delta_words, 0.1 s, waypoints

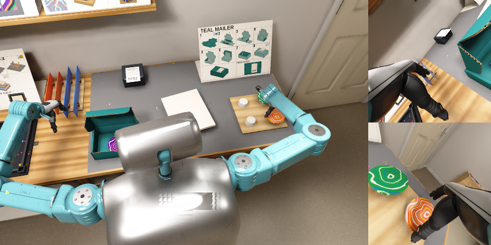R 466 1026 784, 0 100 0, 95 0 31, 96, tips 15 -12 123, 21 106 124, 4 106 125. L -550 909 661, 0 100 0, -5 0 -100, 96, tips 15 12 123, 21 -104 125, 4 -106 125. Base. Camera 1887, 0 82 58, 100 0 0

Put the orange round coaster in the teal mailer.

R left 1 down 11 ccw 1t500500500i500500500m500501500 L left 1t500500501i500499500m500500500 B500501500
